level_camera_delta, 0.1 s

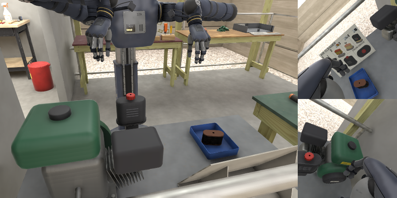R -169 214 732, 0 100 -1, -28 -1 -96, 46, tips 15 16 124, 24 78 126, 6 78 125, -10 40 66, -22 39 59. L 201 244 831, 1 100 0, -24 0 97, 72, tips 16 -3 125, 24 -90 126, 7 -90 125, -10 -40 66, -21 -39 59. Base. Camera 633, 1 48 88, 100 -2 0

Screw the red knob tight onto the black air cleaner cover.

R499501501501500500499t500500500i500500500m500500500r500500500l500500500 L499499501500500500501t500500500i500500500m500500500r500500499l500500500 B500500500
